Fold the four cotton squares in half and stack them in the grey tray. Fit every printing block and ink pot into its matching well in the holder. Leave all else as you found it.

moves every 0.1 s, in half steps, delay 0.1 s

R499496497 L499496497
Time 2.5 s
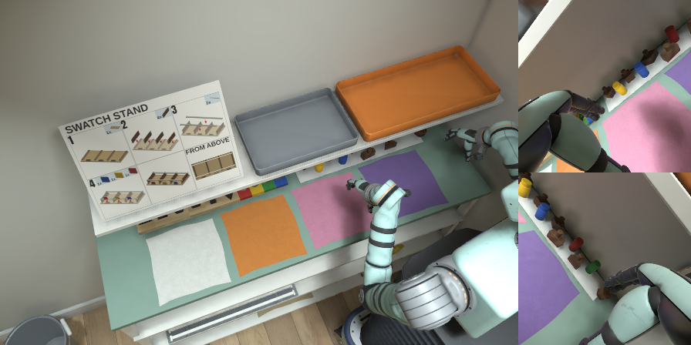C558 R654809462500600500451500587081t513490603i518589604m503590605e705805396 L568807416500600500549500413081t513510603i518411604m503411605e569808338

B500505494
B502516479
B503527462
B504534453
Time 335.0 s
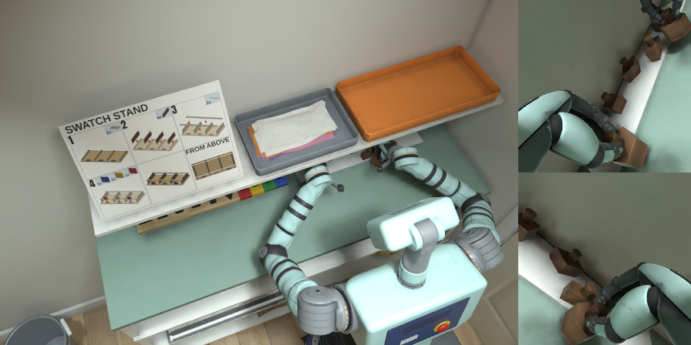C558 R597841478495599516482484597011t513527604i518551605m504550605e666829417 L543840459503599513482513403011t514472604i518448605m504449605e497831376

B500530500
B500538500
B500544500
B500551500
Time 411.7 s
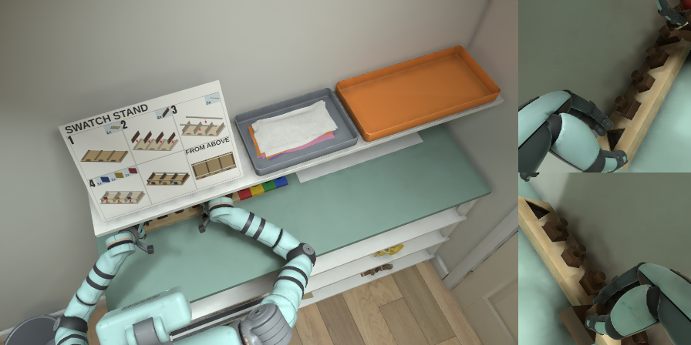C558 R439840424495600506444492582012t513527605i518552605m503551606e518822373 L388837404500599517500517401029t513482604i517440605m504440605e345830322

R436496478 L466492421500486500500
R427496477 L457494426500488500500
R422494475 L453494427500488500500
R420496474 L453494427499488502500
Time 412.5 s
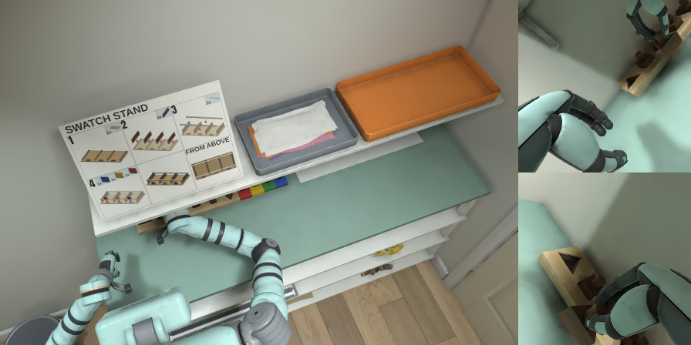C558 R406840415495600506443493582011t513527605i518552605m503551606e490823377 L369835371496598520519521404029t513482604i517440605m504440605e331838296

R432496494t500517494i500490497 L470496455499494502500
R442496512 L486498475499496502500
R449498521t500516494 L495498490
R456500526
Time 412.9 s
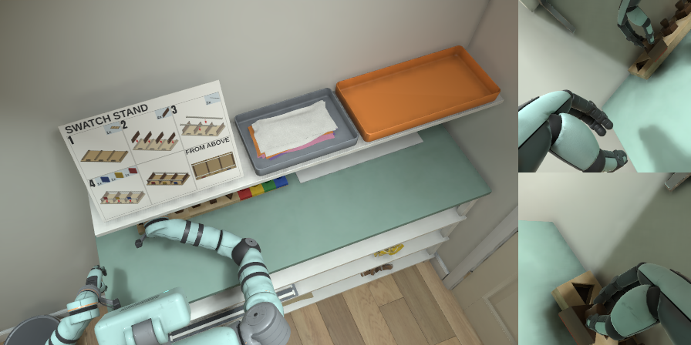C558 R390840413496600506443493582011t513528604i518552605m504552606e476820377 L362835361495598521524521405029t513482604i517440605m504440605e327838285

R468500529
R481500529
R487502529
R493502529
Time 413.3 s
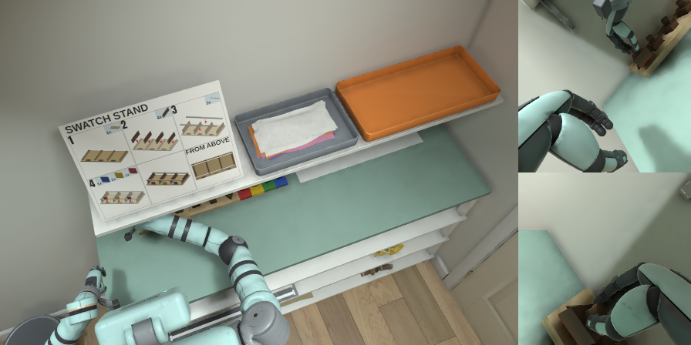C558 R382841420496600505443493582011t512528604i518552605m504552606e467815376 L362835361494598520524521405029t513482604i517440605m504440605e327837285

R497500520t502516494m500493497
R498498510t502514495i499492497
Rt502511497i499494498m500494498
hold
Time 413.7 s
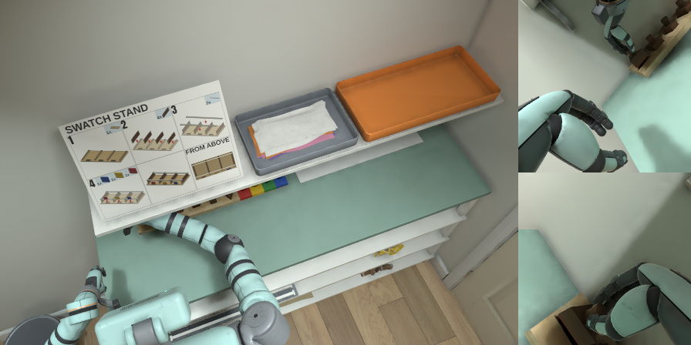C558 R380842424495600506443493582011t513528604i518552605m504552606e464813377 L362835361494598520524521405029t513482604i517440605m504440605e327837285

R504496500m500495498
hold
hold
hold
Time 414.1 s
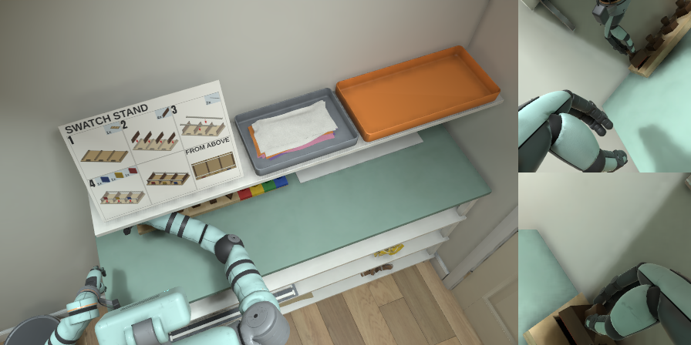C558 R380842425495600506443492582012t514527605i518552605m504551606e464813377 L362835361494598520524521405029t513482604i517440605m504440605e327837285

hold
R504498500 L504496500
hold
hold
R503496497
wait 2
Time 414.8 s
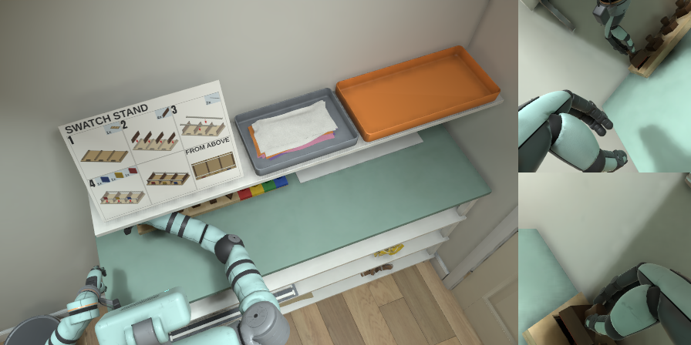C558 R380842425495600506443492582012t514527605i518552605m503551606e465813377 L362835361494598520524521405029t513482604i517440605m504440605e327837285

hold
R503498499
R503500499501498498500
R503500497501498496500
R503500497
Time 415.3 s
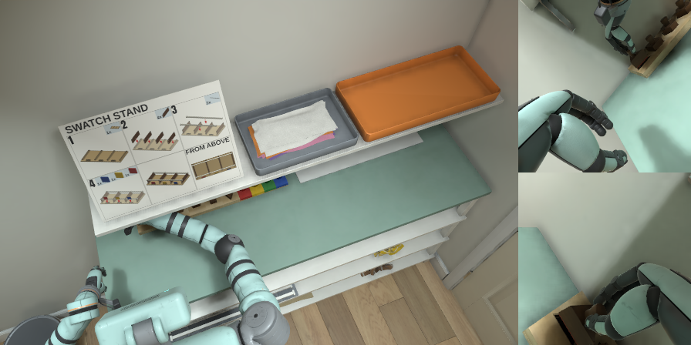C558 R380842425496600506442493581012t514527605i518552605m503551606e465813377 L362835361494598520524521405029t513482604i517440605m504440605e327837285

R503502497
R503502499
R503502499
R503502499
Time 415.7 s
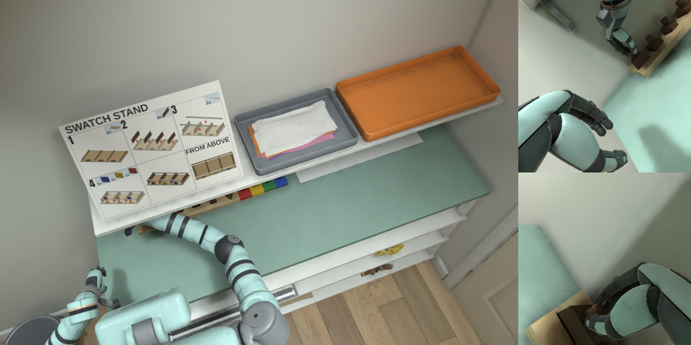C558 R381844425497600506442493581012t514527605i518552605m503551606e465813376 L362835361494598520524521405029t513482604i517440605m504440605e327837285

R503502499
hold
R503498497t499512496
hold
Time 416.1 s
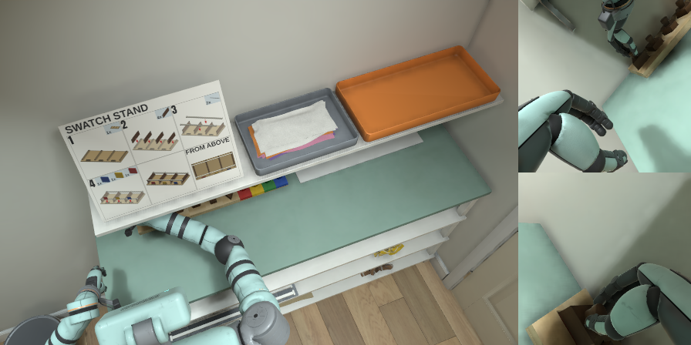C558 R381845425497600506442493581011t514527605i518552605m503551606e465814376 L362835361494598520524521405029t513482604i517440605m504440605e327837285

R503496499
hold
hold
R503498499
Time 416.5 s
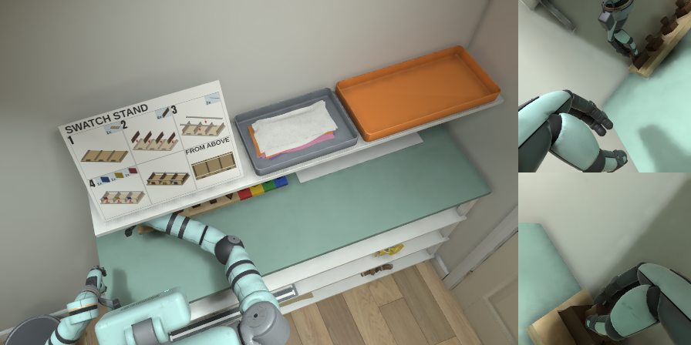C558 R381845425497600506442493581011t513527605i518552605m503551606e465814376 L362835361494598520524521405029t513482604i517440605m504440605e327837285

hold
R503502497
R503504497
R503504499
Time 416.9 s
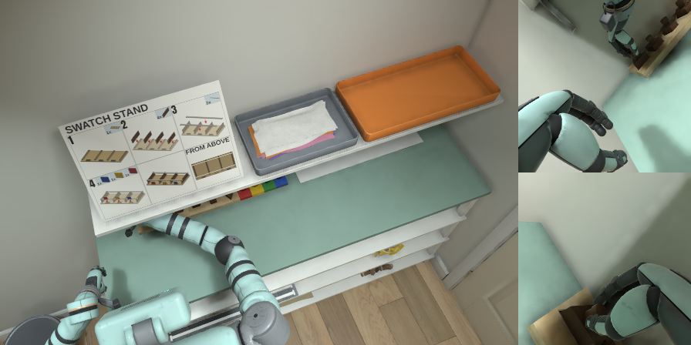C558 R381846425497600507442493581011t513527605i518552605m503551606e465814376 L362835361494598520524521405029t513482604i517440605m504440605e327837285

R503504499
R501502496
R501500496
R503500499
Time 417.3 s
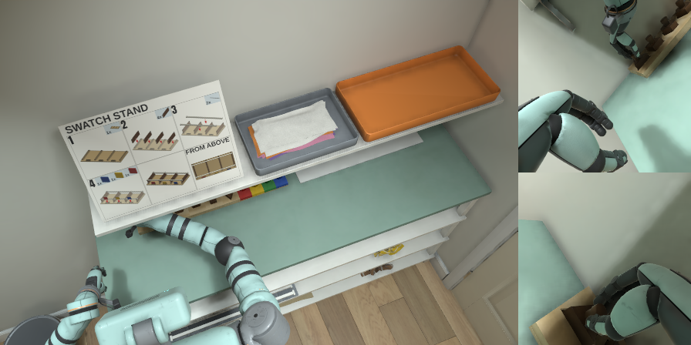C558 R380847424497600507442493581011t513527605i518552605m503551606e465815376 L362835361494598520524521405029t513482604i517440605m504440605e327837285

hold
Rt501513496i499493498
Rt501515495i499492497m501494498
Rt501512496i499494498m500496498
Rt500504499i500498499m500499499
Rt500499500i501501500m500501500
Rt500499500i501502500m500502500
Rt500498500i500502500m500502500
Rt500498500i500503500m500503500
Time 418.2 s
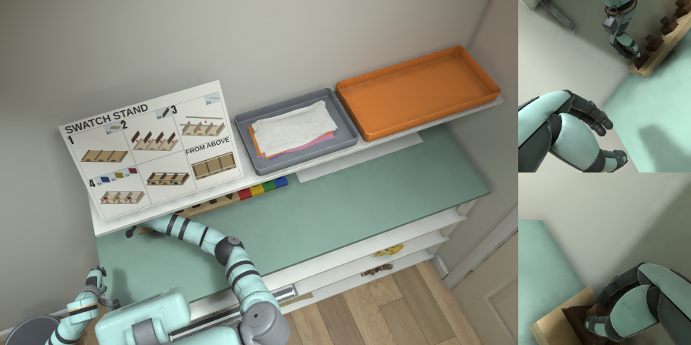C558 R380847425497600506442493581015t513525605i518553605m503552605e465815376 L362835361494598520524521405029t513482604i517440605m504440605e327837285

Rt500494500i500506500m500506500
Rt500490500i500510501m500510500
Rt500492500i500508501
Ri500504501
